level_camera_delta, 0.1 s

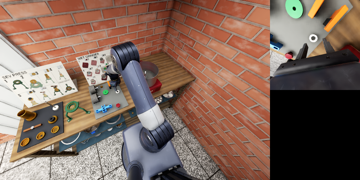R -170 679 514, 0 100 0, 18 0 98, 54. Base. Camera 757, 0 81 58, 100 0 0

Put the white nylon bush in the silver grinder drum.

R498502500500500500500
